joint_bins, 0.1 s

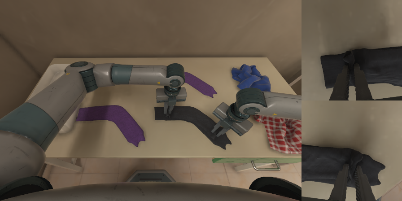R joints 64 68 -91 140 -116 82 -55, 364 -318 819, 0 0 -100, -78 -62 0, 16. L joints 70 6 -89 101 -111 93 -82, 480 -90 819, 0 0 -100, 6 -100 0, 12. Torso joints 709. Base. Head 0 55. Camera 127 -2 1423, 57 0 -82, 0 -100 0

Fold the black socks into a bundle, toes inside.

128 129 128 129 127 128 128 40 128 129 128 129 128 128 128 37 128 128 128 128 128 128
